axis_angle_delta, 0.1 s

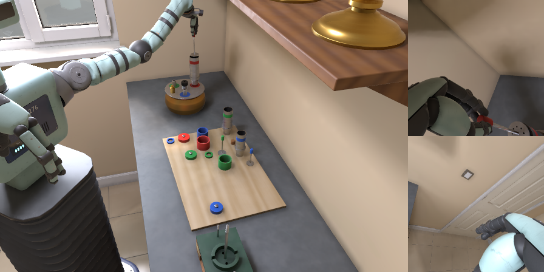R 497 -261 632, 0 0 -100, 100 0 0, 81, tips 13 -10 103, 18 89 104, 3 90 105. L 190 856 392, 0 0 -100, 18 -98 0, 6, tips 13 -29 105, 20 -48 106, 6 -48 105. Base. Camera 841 -446 920, -33 71 -62, 91 42 0

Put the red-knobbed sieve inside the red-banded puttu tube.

right position: 0.0 0.0 0.0; rotation: 1.00 0.09 -0.01 0.1
left position: -0.2 0.0 -0.7; gripper: 0.0; thumb: 0.0 -0.6 -0.1; index: 0.0 0.2 0.0; middle: 0.0 0.2 0.0
base: 0.0 0.0 0.0
